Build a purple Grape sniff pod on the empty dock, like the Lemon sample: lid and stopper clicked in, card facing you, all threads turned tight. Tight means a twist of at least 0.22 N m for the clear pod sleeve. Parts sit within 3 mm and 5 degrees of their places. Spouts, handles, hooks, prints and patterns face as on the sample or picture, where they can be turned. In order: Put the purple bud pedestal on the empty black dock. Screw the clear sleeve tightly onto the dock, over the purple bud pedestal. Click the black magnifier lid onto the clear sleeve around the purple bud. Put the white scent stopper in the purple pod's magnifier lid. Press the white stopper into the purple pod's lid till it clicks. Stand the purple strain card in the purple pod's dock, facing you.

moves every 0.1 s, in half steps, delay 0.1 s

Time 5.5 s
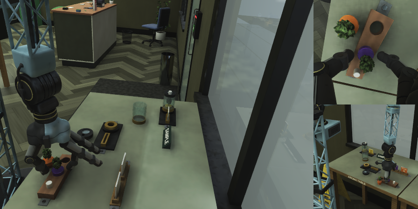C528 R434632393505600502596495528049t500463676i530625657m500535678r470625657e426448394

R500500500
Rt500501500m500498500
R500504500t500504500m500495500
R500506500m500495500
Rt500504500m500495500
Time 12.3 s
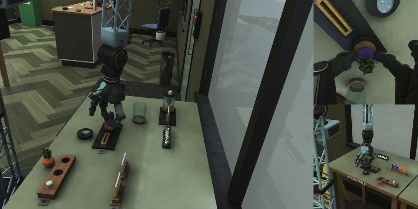C528 R464630465496600503428495569035t500470676i530595676m500528679r470595676e466446467

R500462500t500490500i500515492m500509499r500515492
R500438500t500488500i500517491m500510499r500517491
R502424504500498500500t500488500i500516490m500510499r500516490
R531426525499488498500t500488500i500515489m500511500r500515489
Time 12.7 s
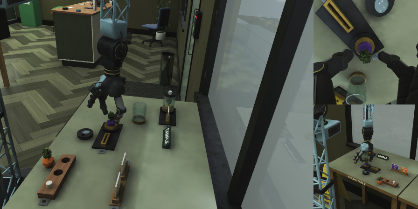C528 R464621465497600503428495569055t500460676i530610668m500538678r470610668e463439464

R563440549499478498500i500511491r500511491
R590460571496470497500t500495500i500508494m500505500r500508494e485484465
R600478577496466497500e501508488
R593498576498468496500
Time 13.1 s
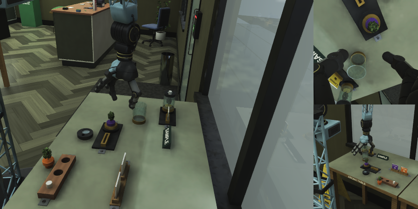C528 R478610475498600501417498555073t500450676i530623658m500547678r470623658e457429456

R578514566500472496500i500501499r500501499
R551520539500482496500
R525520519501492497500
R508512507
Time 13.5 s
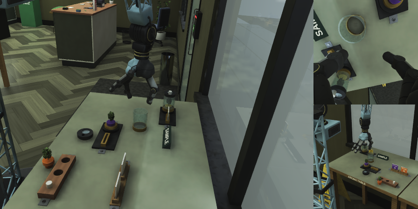C528 R492612486500600500409500540074t500450676i530625657m500548678r470625657e460435457

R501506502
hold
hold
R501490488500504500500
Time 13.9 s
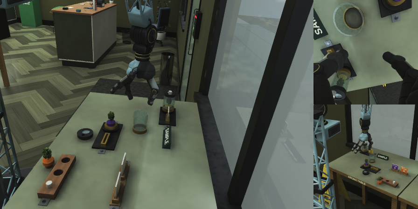C528 R492613487500600500408500540074t500450676i530625657m500548678r470625657e461437458

R503482474500512500500
R503488453500524500500
R505502439500532500500
R508516436500534500500
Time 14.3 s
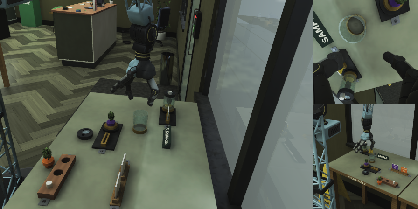C528 R493611480500600500414500551074t500450676i530625657m500548678r470625657e459435454

R508528440500532500500
R503542453500524500500
R502548470500516500500
R502542486
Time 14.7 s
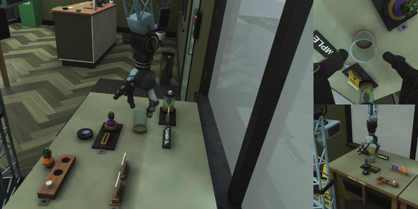C528 R494618469500600500426500567074t500450676i530625657m500548678r470625657e459440448

R502530495
R498514501
hold
hold
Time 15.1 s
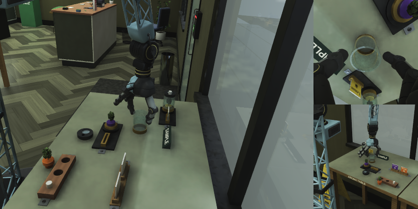C528 R494624468500600500427500569074t500450676i530625657m500548678r470625657e461445448

hold
R502502499t500502500m500498500
R502504499t500505500m500495500
R500504500
Rt500505500m500495500
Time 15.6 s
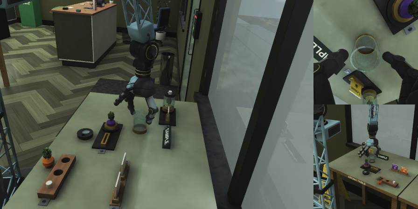C528 R494624468500600500427500568071t500451676i530625657m500546678r470625657e461446448

Rt500505500m500495500
Rt500505500m500495500
Rt500505500m500495500
Rt500501500m500499500
R500496500t500507499i500497503m500489498r500497503
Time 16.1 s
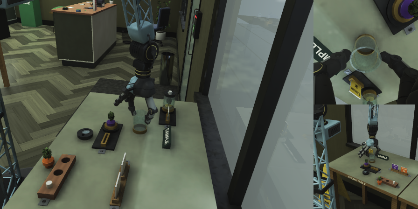C528 R494624468500600500427500568059t500458676i530625657m500540678r470625657e462446449

R500484500t500514497i500493506m500477494r500493506
R497464499t500520495i500493506m500470491r500493506
R487432497500492500500i500492506r500492506
R472406498500482500500t500521495i500492506m500470492r500492506
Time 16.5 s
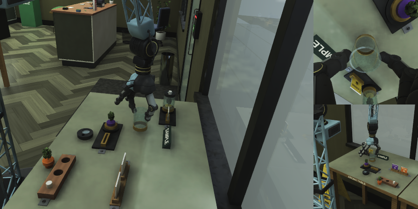C528 R494619468500600500427500568056t500459675i530618662m500538677r470618662e460443448

R448400495500464500500i500492506r500492506
R421410491500448500500i500492505r500492505
R398434489500434500500i500492505r500492505
R391460488499428503500i500492505r500492505
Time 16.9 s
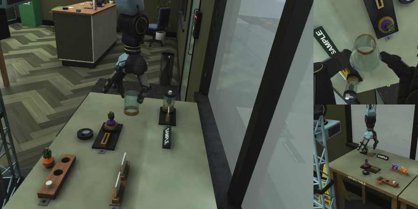C528 R482600467501600500410501544056t500459675i530608669m500538678r470608669e451424445

R416492493499444503500i500492505r500492505
R453516495499468503500
R471528497501480502500e523514537
R473530496501484502500e523520533
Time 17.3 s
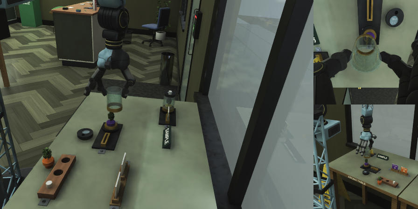C528 R467599465500600500401500510056t500459675i530600675m500538678r470600675e448416450

R479540497500488500500e521538492
R489554501e517558449
R499560498e514568435
R502550499e510558448
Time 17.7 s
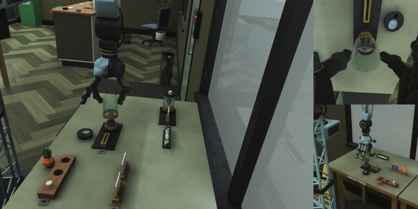C528 R463608464500600500400500503056t500459675i530599675m500538678r470599675e452423450

R501532502e506538468
R499518503e503524480
R500510500e502512486
Re500504496
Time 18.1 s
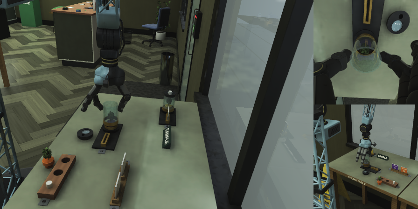C528 R463615465500600500400500503056t500459675i530599675m500538678r470599675e454432442

Re499502498
hold
hold
R500502500
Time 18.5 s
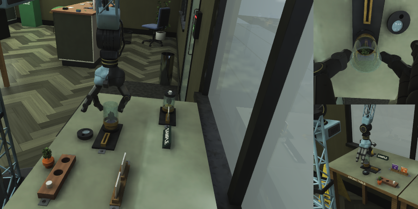C528 R463615465500600500400500503056t500459675i530599675m500538678r470599675e454433442

R501506502
R499508503
R498510501
R499512498
